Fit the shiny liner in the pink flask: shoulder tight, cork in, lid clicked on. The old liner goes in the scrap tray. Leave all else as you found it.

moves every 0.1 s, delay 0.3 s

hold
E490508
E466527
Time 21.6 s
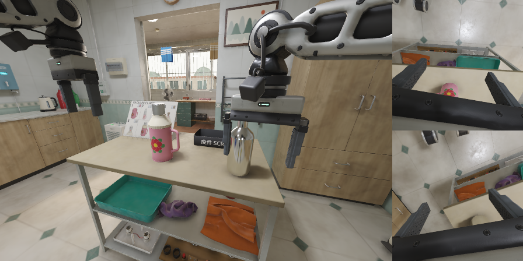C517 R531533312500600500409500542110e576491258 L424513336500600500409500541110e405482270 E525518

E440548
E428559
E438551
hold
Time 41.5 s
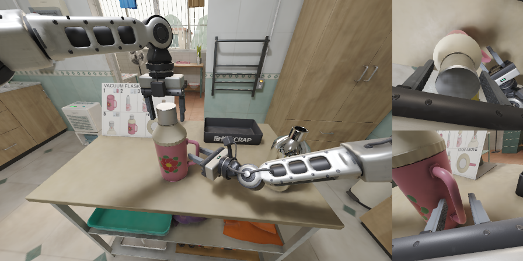C533 R496583344428521566568500574040e595533289 L476547342501600500600499491085e420499298 E506533

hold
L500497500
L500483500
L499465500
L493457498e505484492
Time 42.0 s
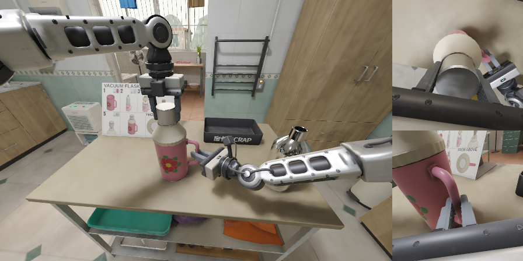C533 R496583344428521566568500574013e595533289 L476547342501600500600500491059e420499298 E506533

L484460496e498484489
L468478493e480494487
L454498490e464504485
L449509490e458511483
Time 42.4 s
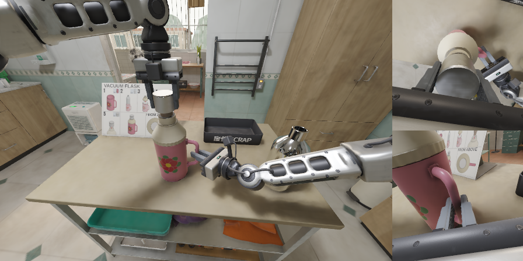C533 R496583344428521566568500574013e595533289 L475534342501600500600499491060e421494296 E506533

L451514490e460514482
L455524490e463518482
L461533491e467521484
L471542494e473523487
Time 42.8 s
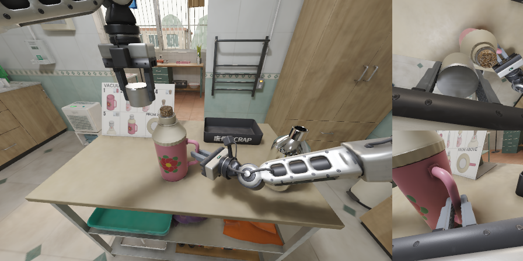C533 R497582344428521566568500574013e595533289 L457530338501600500600499490059e408495289 E506533

L479547496e479523490
L485550497e484522493
L490551498e488520496
L493552499e491519498
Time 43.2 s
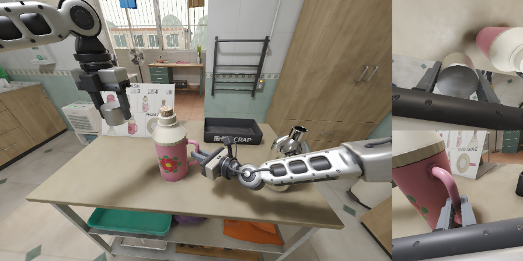C533 R497582344428521566568500574013e595533289 L440544334501600500600499490059e393504281 E506533

L494553499e493518499
L494553499e495518500
L494552499e496516500
L495551499
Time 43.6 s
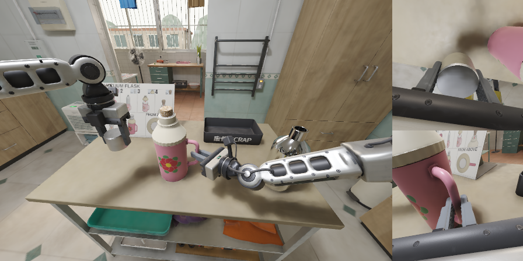C533 R496583344428521566568500574013e595533289 L435567333500600500600500490059e387513279 E506533

L496548499
L497540499
L499530499
L500521500
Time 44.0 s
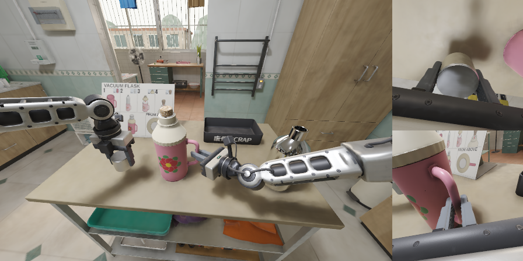C533 R496582344428521566568500574013e595533289 L432591333501600500600499490059e386521280 E506533

L500514500
L500507500
hold
hold
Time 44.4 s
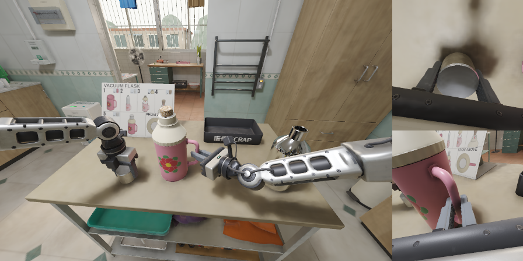C533 R496582344428521566568500574013e595533289 L432605333500600500600500491059e387526282 E506533

L500506499500500500521
hold
hold
hold
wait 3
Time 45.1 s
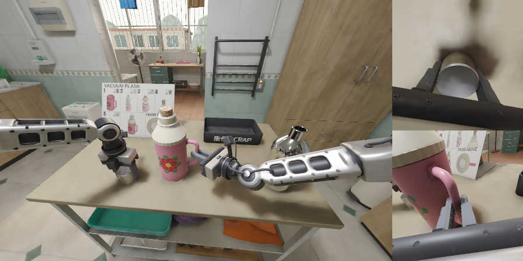C533 R496582344428521566568500574013e595533289 L432605333501600500600499490059e386526282 E506533

hold
L500490501
L500475501
L501461500e497486494
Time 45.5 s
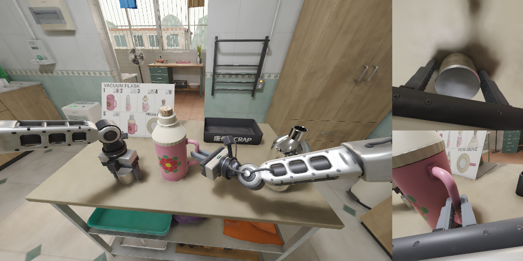C533 R496582344428521566568500574013e595533289 L432607332501600500600499490080e387526282 E506533

L502454500e498482494
L503450501e500484496
L505449501e502485498
L506449501e504482499
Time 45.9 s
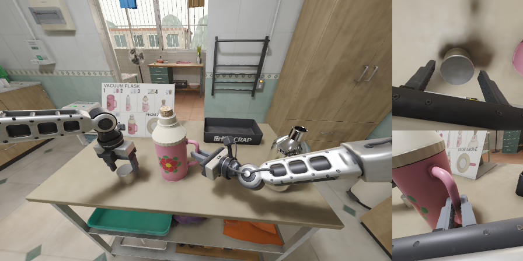C533 R496583344428521566568500574013e595534289 L432595333501600500600499490080e386523280 E506533

L506449501
L506450501
L506450501
L509451502e512479505
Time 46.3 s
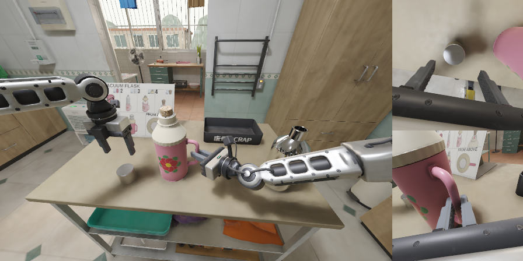C533 R496582344428521566568500574013e595533289 L434574333501600500600499490080e386516279 E506533

L514452503e517476507
L522456505500500501480e522477511
L530461506e527478515
L538470508e532479517
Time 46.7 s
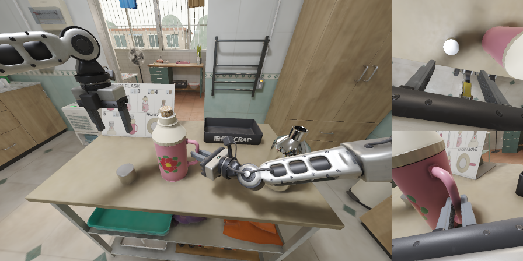C533 R496583344428521566568500574013e595533289 L438549334501600500600499490080e390508280 E506533

L544480509e536483518
L547489510e538488519
L548495511e539491518
L544499510e536494515
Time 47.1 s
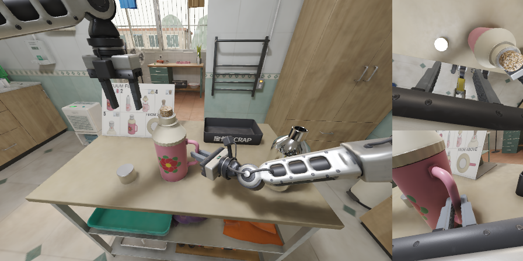C533 R496583344428521566568500574013e595533289 L450535337500600500600500490060e402498286 E506533

L535501507e529497511
L522501504e518499506
L509500502
hold
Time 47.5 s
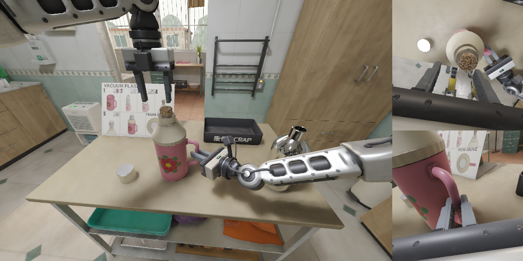C533 R496583344428521566568500574013e595533289 L472532342500600500600500490060e418493294 E506533

hold
L500500500
hold
L500506500
L499516500
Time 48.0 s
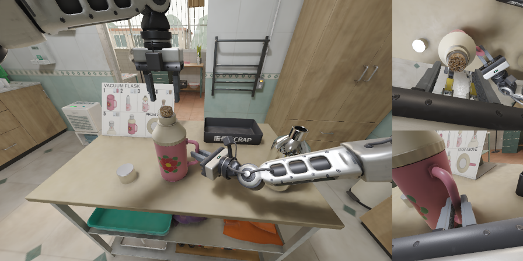C533 R496582344428521566568500574013e595533289 L476532342500600500600500490060e424493296 E506533

L499522500
L499522500
L499516500
L500507500
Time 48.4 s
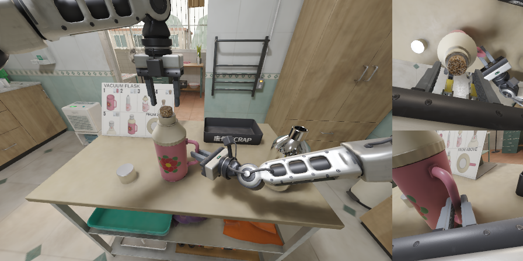C533 R496582344428521566568500574013e595533289 L476535343500600500600500490060e422494296 E506533

hold
L500500500500500500465
hold
hold
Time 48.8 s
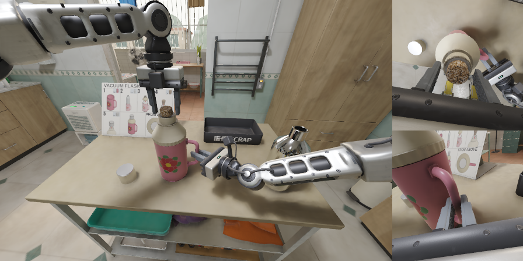C533 R496582344428521566568500574013e595533289 L476542342500600500600500490060e421497297 E506533

hold
L500497500
L500482500e504490496
L498467500e507485494
L486465503e501489493
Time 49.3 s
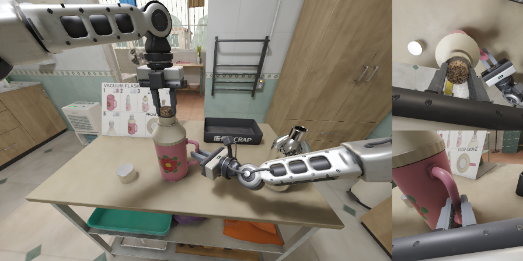C533 R496582344428521566568500574013e595533289 L476542343500600500600500490036e420497297 E506533

L471474508e492495493
L458489513e482502493
L451504515e477508494
L451516515e474513495
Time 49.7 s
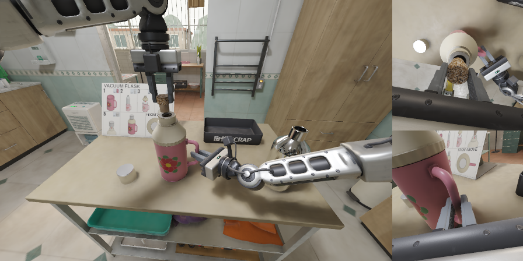C533 R496583344428521566568500574013e595533289 L475532343500600500600500490036e422493295 E506533

L455523513e475515496
L462533511e477517496
L470542509e479520497
L480548506e482521499
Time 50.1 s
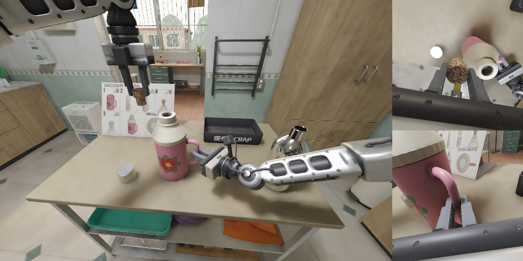C533 R496582344428521566568500574013e595533289 L456529348500600500600500490036e413496292 E506533

L487551504e485521499
L492553502e488521500
L495553501e490522501
L497553501e493521502
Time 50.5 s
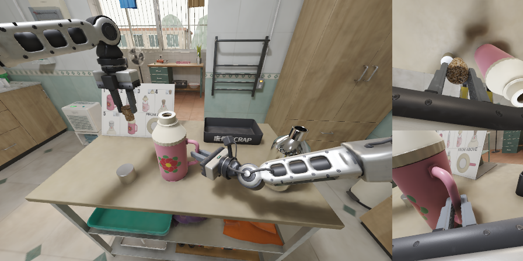C533 R496583344428521566568500574013e595533289 L440548353500600500600500490036e403504291 E506533

L497553501e496519503
L496553501e498520504
L497551501e500521505
L498542501e501516504
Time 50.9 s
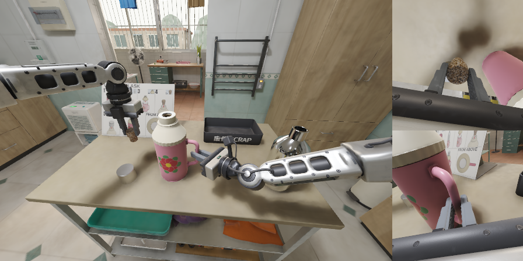C533 R496583344428521566568500574013e595533289 L437572353500600500600500490036e399514292 E506533

L500531500
L500521500
L500514500
L500507500
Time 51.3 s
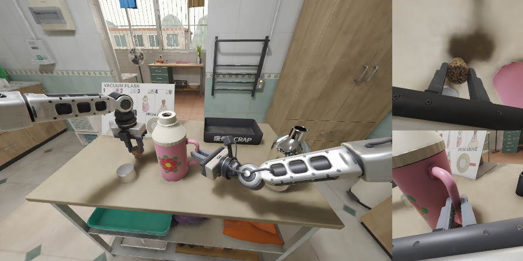C533 R496582344428521566568500574013e595533289 L436592354500600500600500490036e399522294 E506533

hold
hold
L500501500500500500530
hold
